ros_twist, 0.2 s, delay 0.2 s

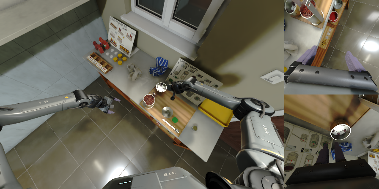R 555 -318 183, 45 -7 -89, 16 99 0, 22. L 443 170 228, 4 -40 -91, -77 57 -28, 94. Base. Camera 216 -9 953, 37 -6 -93, -15 -99 0

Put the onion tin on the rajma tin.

right_twist: {linear: {x: 0.064, y: -0.018, z: -0.125}, angular: {x: 0.00, y: 0.00, z: 0.00}}
right_gripper: {position: 0.022}
left_twist: {linear: {x: 0.000, y: 0.000, z: 0.000}, angular: {x: 0.00, y: 0.00, z: 0.00}}
left_gripper: {position: 0.094}
cmd_vel: {linear: {x: 0.000, y: 0.000}, angular: {z: 0.00}}
